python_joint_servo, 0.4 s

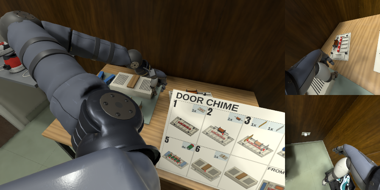R joints 93 38 -57 85 -117 97 -142, 631 -227 1122, 0 0 -100, 100 0 0, 96, tips 15 -12 123, 21 106 124, 4 106 125, -13 107 122, -28 104 102. L joints 61 123 -86 126 83 -24 23, 328 496 874, 6 -14 -99, -98 -20 -3, 12, tips 16 -27 124, 15 -65 125, 6 -43 74, -10 -41 65, -21 -39 59. Torso joints 616. Head 69 45. Camera 80 76 1330, 25 66 -71, 93 -36 0
right.servo_j([1.623, 0.669, -1.002, 1.486, -2.041, 1.688, -2.486])
right.gripper.move(0.096)
right.move_thumb(0.015, -0.012, 0.123)
right.move_index(0.021, 0.106, 0.124)
right.move_middle(0.004, 0.106, 0.125)
right.move_ring(-0.013, 0.107, 0.122)
right.move_little(-0.028, 0.104, 0.102)
left.servo_j([1.057, 2.138, -1.499, 2.195, 1.454, -0.426, 0.409])
left.gripper.move(0.012)
left.move_thumb(0.016, -0.027, 0.124)
left.move_index(0.015, -0.065, 0.125)
left.move_middle(0.006, -0.043, 0.074)
left.move_ring(-0.010, -0.041, 0.065)
left.move_little(-0.021, -0.039, 0.059)
torso.move(0.616)
head.move(1.203, 0.786)

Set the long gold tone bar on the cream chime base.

right.servo_j([1.620, 0.670, -1.002, 1.485, -2.042, 1.684, -2.487])
left.servo_j([1.359, 2.265, -1.703, 2.078, 2.075, -0.665, -0.526])
left.move_thumb(0.016, -0.028, 0.124)
left.move_index(0.015, -0.066, 0.125)
left.move_ring(-0.010, -0.041, 0.066)
left.move_little(-0.021, -0.039, 0.060)
torso.move(0.618)
head.move(1.201, 0.786)
